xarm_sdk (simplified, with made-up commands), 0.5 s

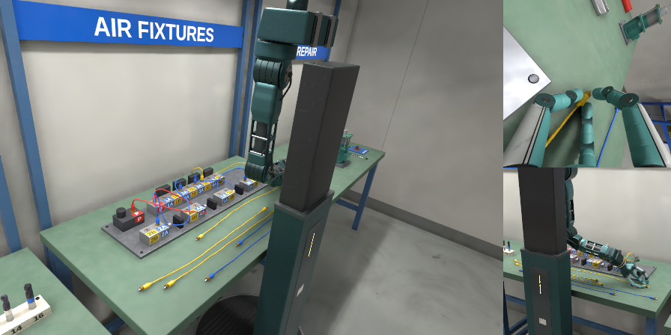R 179 -419 19, -1 -83 -56, -87 -26 41, 18, tips 0 -16 152, 16 9 152, -14 8 153. Base. Camera -462 875 730, 50 -76 -41, -80 -59 12
arm.set_servo_cartesian([178.7, -419.4, 19.3, 143.6, -46.4, -45.3])
arm.set_gripper_position(101)
arm.move_thumb(0.0, -16.2, 152.3)
arm.move_index(16.2, 9.3, 152.5)
arm.move_middle(-14.1, 8.1, 152.6)
base.move(0.0, 0.0, 0.0)

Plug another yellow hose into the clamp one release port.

arm.set_servo_cartesian([178.4, -418.3, 16.7, 143.7, -45.9, -45.4])
arm.set_gripper_position(0)
arm.move_thumb(0.0, -7.6, 148.7)
arm.move_index(4.3, 2.7, 147.2)
arm.move_middle(-2.1, 1.6, 146.8)
